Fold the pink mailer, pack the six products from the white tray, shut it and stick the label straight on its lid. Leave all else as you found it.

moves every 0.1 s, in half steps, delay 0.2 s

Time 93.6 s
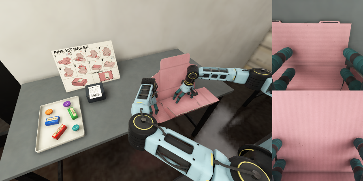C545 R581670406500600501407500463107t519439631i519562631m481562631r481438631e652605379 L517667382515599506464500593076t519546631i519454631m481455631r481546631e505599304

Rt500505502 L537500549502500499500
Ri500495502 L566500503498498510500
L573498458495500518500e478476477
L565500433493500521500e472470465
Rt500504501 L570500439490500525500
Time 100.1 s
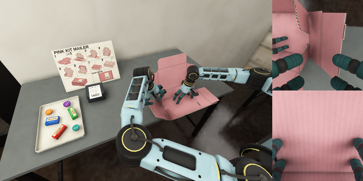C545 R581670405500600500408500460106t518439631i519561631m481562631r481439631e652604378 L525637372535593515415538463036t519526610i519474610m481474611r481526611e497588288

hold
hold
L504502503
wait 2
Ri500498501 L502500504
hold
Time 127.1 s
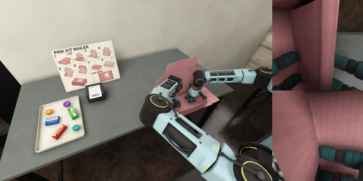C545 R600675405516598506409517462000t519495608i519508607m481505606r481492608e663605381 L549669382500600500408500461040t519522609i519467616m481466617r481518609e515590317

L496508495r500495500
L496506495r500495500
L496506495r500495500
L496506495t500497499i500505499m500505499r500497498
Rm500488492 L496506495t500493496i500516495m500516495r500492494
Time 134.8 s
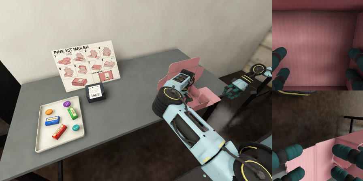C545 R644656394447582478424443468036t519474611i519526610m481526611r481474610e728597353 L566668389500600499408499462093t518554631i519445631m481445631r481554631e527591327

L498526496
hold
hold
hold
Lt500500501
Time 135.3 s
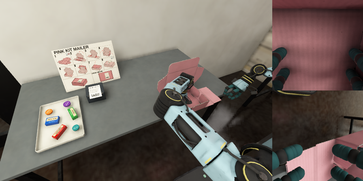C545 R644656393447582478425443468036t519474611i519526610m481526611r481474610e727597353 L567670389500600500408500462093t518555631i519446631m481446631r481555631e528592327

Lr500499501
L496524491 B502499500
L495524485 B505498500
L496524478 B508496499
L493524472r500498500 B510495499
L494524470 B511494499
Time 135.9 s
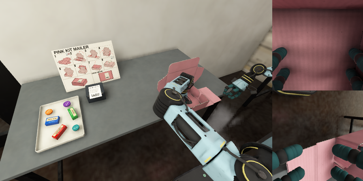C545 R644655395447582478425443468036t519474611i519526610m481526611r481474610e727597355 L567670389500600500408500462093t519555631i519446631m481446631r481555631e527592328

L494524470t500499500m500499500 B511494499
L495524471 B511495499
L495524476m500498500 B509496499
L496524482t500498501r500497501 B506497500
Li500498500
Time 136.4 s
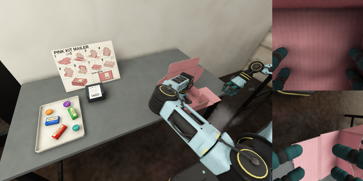C545 R645656401447582478424443468036t519474611i519526610m481526611r481474610e728597361 L567670389501600500407500462093t519556631i519447631m481447631r481555631e523591332

R498500501
Lt500498501m500498500
Li500498500m500498500r500497501
Lm500498500
L498524496500498500500
hold
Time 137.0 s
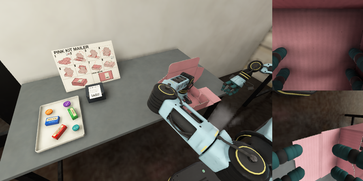C545 R645656402447582478424443468036t519474611i519526610m481526611r481474610e728597362 L567670389500600500408500462093t519554631i519445631m481446631r481554631e522590332

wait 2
R510542506 L498512501500500500500
R516584510 L498520501
R510614506 L498522501
R492612497 Lr500498501
R464580486 Lm500499501
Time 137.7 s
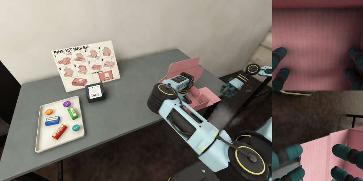C545 R647667403447582478425442468036t519474611i519526610m481526611r481474610e727600363 L567670389500600500407500462093t519554631i519445631m481445631r481554631e522590332

R445536478
R441486475 Lt500498500
R451452482
R463428489 Lr500498500
R470416497
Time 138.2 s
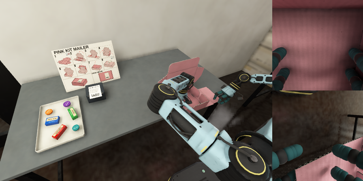C545 R638673399447582478424443468036t519474611i519526610m481526611r481474610e723604367 L567670389500600501407500462093t519554631i519445631m481445631r481554631e522590332

R465414506498500501500 Li500500501
R455418513
R443426519 Lm500499500
R435434521
R426442521e448494548
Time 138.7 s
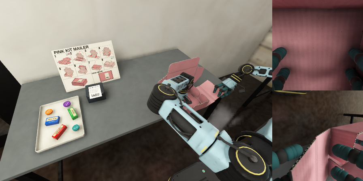C545 R629655400447582478424443469036t519473611i519526610m481526611r481473611e721602370 L567670389500600500407500462094t519554631i519445631m481445632r481554631e522591332

R420448519e441494549
R415456513 Li500501500
R411464504500500500500
R408476489r500500501 Lt499498501
R414484480 Li500501500
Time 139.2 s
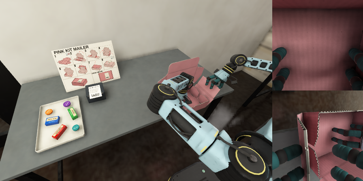C545 R612644403447582478424443469036t519473611i519526610m481526611r481474611e708601380 L567670389500600500407500462094t519555631i519445631m481445631r481554631e522591332

R439492481 Lm500499500r500498501
L497522499
hold
Rr500501499 Lm500499500
hold
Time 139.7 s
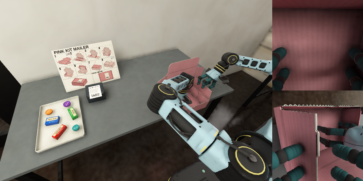C545 R601641400447582478424443469036t519473611i519526610m481526611r481473612e700601384 L567670389500600500408500462094t519555631i519445631m481445631r481554631e522590332

R502504504t500495504i500506505m500506505r500495504
R528510522t500483517i500514518m500514517r500484518
R561518544t500483519r500483519
R587518555501500497500t500490512r500486515
R598512555504500494500i500506505m500506505r500491508 Li500502501
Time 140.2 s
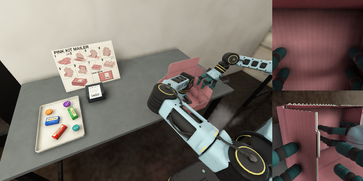C545 R605643403447582478424443469062t518459626i519537624m481537624r481460625e703602383 L567670389500600500408500462094t519554631i519445631m481445631r481554631e522590332

R601504551505500491500t500501500r500497503
R603500547504500489500r500502499
R604500545505500487500r500504497
R604504545504500485500r500504497
R602510546506498481500r500502498
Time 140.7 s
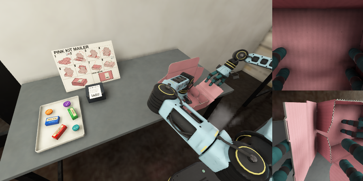C545 R628644415451585480421447467070t518457629i519543629m481543629r481455631e713600377 L567670389500600500408500462094t519555631i519445631m481445631r481554631e522590332

R597516544506500481500
R566512530506500486500 Li500503501
R531508514503500492500
hold
hold
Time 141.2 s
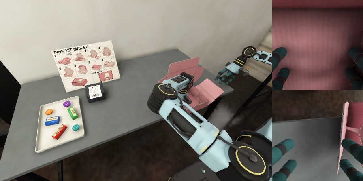C545 R646646422460590484417457465070t518457629i519543629m481543629r481457629e718598374 L567670389500600500408500462094t519555631i519445631m481446631r481555631e522590332

R498500501
R498506501
R496532497
R491560495
R480556490501502497500
R468530484502502495500
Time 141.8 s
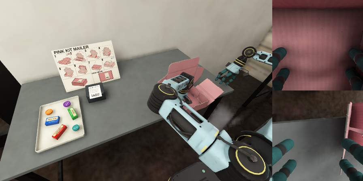C545 R646649422461590484417457465070t518457629i519543629m481543629r481457629e717600374 L567670389500600500408500462094t519555631i519445631m481446631r481555631e522590332

R455494480504502494500 Li500503501
R445468478503500492500 Lm500499501
R437458475505500491500
R432458475504500489500e463486529 Lt500497500
R430464472505500487500
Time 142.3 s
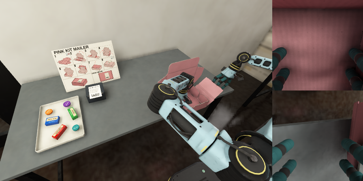C545 R638651418464592486414462465069t518457629i519543629m481543629r481457629e714600376 L567670389500600500408500462094t519555631i519445631m481446631r481555631e522590332

R429470473505500487500
R425478470505500487500 Lm500499500
R426484472505500488500 Li500504501
R429490473505498488500
R437496475504498489500
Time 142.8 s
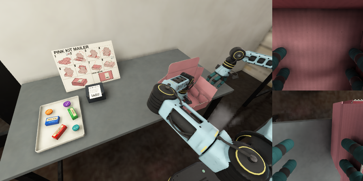C545 R623644412474596489411472464069t518457629i519543629m481543629r481457629e703598383 L567670389500600501408500462093t519555631i519445631m481445631r481554631e522590332

R442502477504500489500 Lt499497501
R443510479505500488500
R447522479506500486500
R453534481507500483500
R463546484507500483500i500503500m500503500
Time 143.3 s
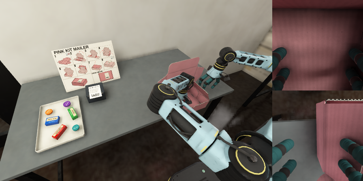C545 R610644407483598493409481463067t518457629i519540629m481541629r481457629e690597388 L567670389500600500408500462093t518555631i519445631m481446631r481555631e522590332

R475554490507500483500i500504500
R489560496507500483500m500503500 Li500504501
R498558501507500483500i500504500 Lm500499500
R501542502m500500501
R501520502504500494500m500499500 Lt500497501i500505501
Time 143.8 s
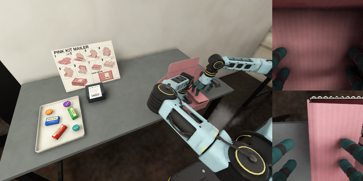C545 R604655404496600498407495462069t518457629i519543629m481543629r481457629e680600390 L567670389500600500408500462093t518554631i519445631m481445631r481554631e522590332

hold
hold
hold
R498508501t500505491i500494491m500494491r500505491
R496514500i500493491
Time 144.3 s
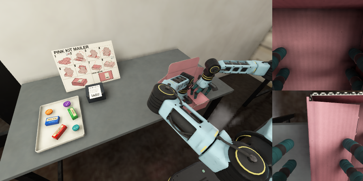C545 R605658404500600500407500462071t518457629i519545629m481543629r481457629e679601390 L567670389500600500408500462093t519554631i519445631m481445631r481554631e522590332

R493518499499500498500t500505491i500493491m500494491r500505491
R493518499t500506493i500492493m500492493r500505493
R493520499t500507494i500491494m500491494r500506494
R495520498t500507494i500491494m500491494r500507494 Li500506501
R496520500t500505495i500498499m500498499r500506495
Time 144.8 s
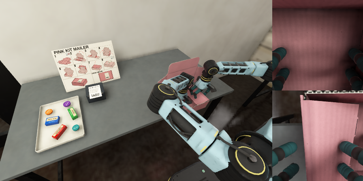C545 R603661404500600500408500462051t518467616i519535617m481535618r481466618e678602390 L567670389500600500408500462093t519554631i519445631m481445631r481554631e522590332

R498518501t500504496i500502501m500502501r500505495 Lt500498501
R501518502t500503497r500504496
R503520501t500503498
R504520503t500503498i500502501r500503497e500500500 Li500506501
R504520503t500504499r500503498
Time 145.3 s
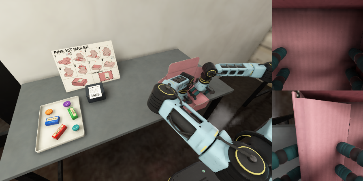C545 R603665404500600500407500462043t519474610i519533616m481534617r481473611e677603390 L567670389500600500408500462093t519555631i519445631m481446631r481555631e522590332

R504518503t500504500r500504499
R505518502t500503500r500505500
R506516504t500499500r500505500
R506514504r500505500
R506510504r500505500
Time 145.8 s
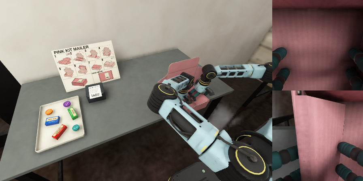C545 R604669404500600500407500462040t519478609i519534617m481534617r481479609e678604390 L567670389500600500408500462093t519555631i519445631m481446631r481555631e522590332

R506510504r500505500
R506510504r500505500
R506510504r500505500
R504508505r500505500
R504506503r500505500
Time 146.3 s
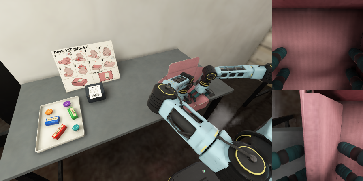C545 R606670405500600500407500462042t519477609i519534617m481534617r481486609e679605389 L567670389500600500408500462093t519555631i519445631m481446631r481555631e522590332

R504506503t500501500i500499500m500499500r500500499
R504506503t500506497i500489497m500489497r500506495
R504508503t500510494i500479492m500479492r500511490
R504506503t500512492i500474488m500474488r500515488
Rt500508494
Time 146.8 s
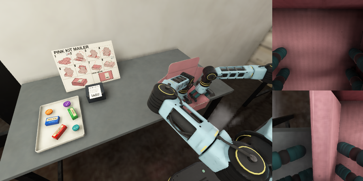C545 R606671405500600500407500462031t518482607i519529616m481529616r481491607e680605389 L567670389500600500408500462093t519555631i519445631m481446631r481555631e522590332

Rt500505495i500481491m500481491 Lt500497500
Ri500489494m500489494r500510492
Rt500512494i500489486m500489486r500518491 Lr500497500
Li500506502
Rt500509495i500490487
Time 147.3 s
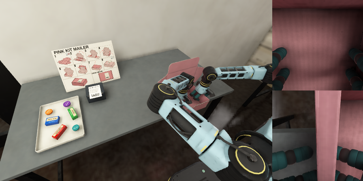C545 R607672405500600500407500463009t519490605i519515610m481515610r481496605e680605389 L567670389500600500408500462093t519555631i519445631m481446631r481555631e522590332

R497498499t500503498
Rt500502499i500488488 Lt500497501
Lr500497501
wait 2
R497504499t500500501i500491492m500491491r500512493
R497510499t500499502i500494494m500493493r500511495 Lt500496501r500496501
R497516499t500498502i500496495m500495495r500509497 Lt500496501
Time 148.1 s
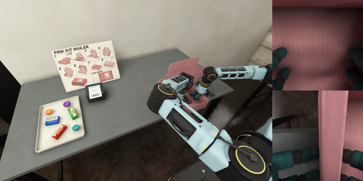C545 R608672406500600500407500463005t519496604i519517609m481518609r481498605e681605389 L567670389500600500408500462093t519555631i519446631m481446631r481555631e522590332

R497522499t500497502i500496496m500496496r500507498 Lt500496502r500496502
R497528499i500497497r500506500
R497530499i500498498m500497498 Li500506501
R497534499i500499499m500498499r500506500
Ri500499500 Lt500498501i500505501m500502501
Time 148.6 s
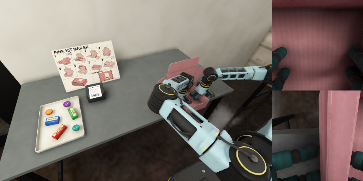C545 R608675406499600500407499463009t519493606i519518606m481519606r481498605e681606389 L567670389500600500408500462093t519555632i519446631m481446631r481555632e523590332

Rt500499500r500506499 Lt500495500i500509501m500508501r500492501
R496502502500500500500 L496502502t500492501i500514502m500514502r500487502
Rm500498500r500505499
Lt500492501i500513501m500513501r500486501
hold
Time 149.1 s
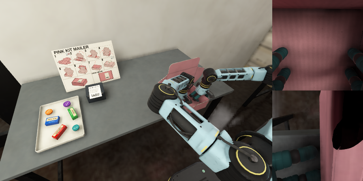C545 R608675406498600500407499463011t519492606i519519607m481520607r481499606e681607389 L566670390500600500408500462081t519549632i519452632m481452632r481550632e522590332

R499504498
Rr500505498 Lt500500499i500502500m500502500r500496500
R499506498 L499508498t500502499i500498500m500498500r500501500
R500512496498498496500 L500518496t500504500i500496500m500496500r500503500
R499518494497496495500 L501528493t500508500i500488499m500488499r500511499
R499524494 L501530493t500507499i500486498m500486498r500513498
R498502501500500500500m500498499 L498502501500500500500i500483498r500515498
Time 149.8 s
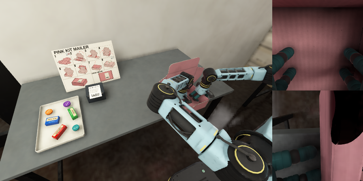C545 R608675406499600500407499463011t519492606i519519607m481520607r481499607e681607389 L566670390500600501408500462077t519549632i519456632m481456632r481545632e522590332

Li500481497m500497499r500516497
Li500483498r500514498
Li500496500r500506499
R501502497 Li500504501r500498500
Ri500498499 Lt500499501i500507502m500501501r500497501
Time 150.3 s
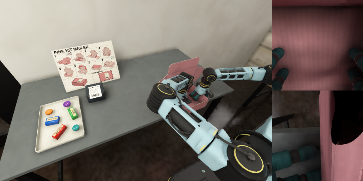C545 R608675407499600500407499463011t519492606i519520607m481520607r481499607e681607389 L566670390500600501408500462101t519555631i519439630m481444631r481560630e522590332

Rr500504498 Li500506501r500496501
R502508495501498497500 L502506495r500496501
R504516489500496496500t500500501 L502516490
R504522489 L502520490
R502528490 L500520491497500499500t500499500
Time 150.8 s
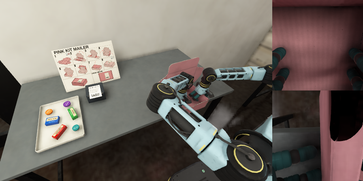C545 R608675407499600500407499463012t519492606i519520607m481521607r481500607e681607389 L566670390500600501408500462094t518555631i519445631m481445631r481556631e522590332

R502528495
Rr500504499 Lt500498500m500501500
Lt501498500r500499500
L501518497
Lt501497501i500503501m500502500
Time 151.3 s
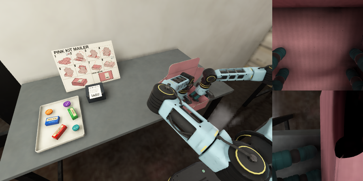C545 R608676406499600500407499462011t519492607i519519605m481520606r481500606e681607389 L567670389500600501408500462095t518556631i519444631m481444631r481555631e522591332

Lr500498501
hold
L500518496500500500500m500502501
Lt501496501i500503501
Lr500497501
Lt501495501i500504501m500503501
hold
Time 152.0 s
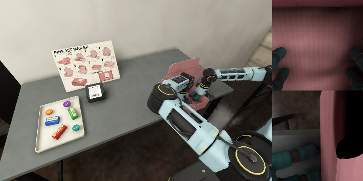C545 R608676406499600500407499462011t519492607i519519605m481520605r481500606e681607389 L567670389500600501408500462095t519555631i519444631m481445631r481555631e522591332

Lr500497501
hold
Li500505502
Lt500494502m500504501r500496501
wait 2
R502518495t500499500i500499501m500498501r500503500 Li500506502
R502508495t500494503i500502504m500501504r500495504 Li500506501
R502486495t500484507i500508508m500507508r500479509
R500460496t500478508i500511509m500511509r500474509 Lt501494501i500507501
R496430497501498497500i500512508m500512508r500474505
R492412497r500483502 Lt501493501
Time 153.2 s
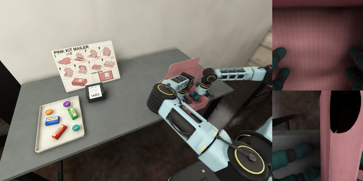C545 R608673405500600500408500462031t519478614i519525612m481525612r481485614e681606389 L567670389500600500408500462095t519555631i519444631m481445631r481555631e522590332

R490406498i500503501m500503501
R494406501500496500500i500501500
R505410511506486508500 Li500508501
R520420523512474521500
R543446542521460534500 Lt500493501
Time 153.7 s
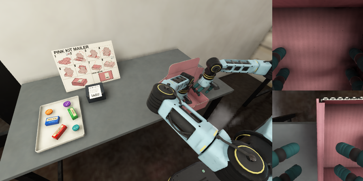C545 R607653406499600501409499459047t519469616i519532615m481532615r481468616e682598390 L567670389500600500408500462095t519555631i519444631m481445631r481555631e522590332

R558470554528450544500 Lm500504500
R566486563531444549500
R567490565532442551500 Lt500493501i500508502m500504501
R566492566532442551500 Lm500504501
R561492570533442553500 Lr500496500
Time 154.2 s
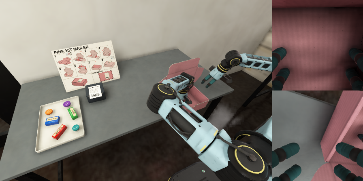C545 R618645417464592514434485427047t519468616i519532615m481532615r481468616e708598381 L567670389500600500408500462093t519555631i519445631m481446631r481555631e522590332

R539492585533444553500
R512494603534446552500
R477496616532450547500 Lr500496501
R451498618528456544500e407548556 Lt500493502m500503501
R425498597522464536500e385542561 Lr500497501
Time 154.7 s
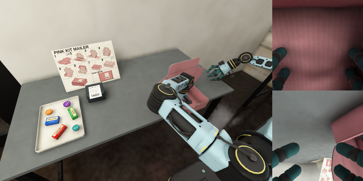C545 R624643437427568509478488403047t519468616i519532615m481532615r481468616e715603375 L567670389500600500408500462093t519555631i519445631m481446631r481554631e522590332

R413500567519472529500
R408500521511484517500
R415502481
R449502451501498502500 Lm500502501
R486500440 Lt500492501
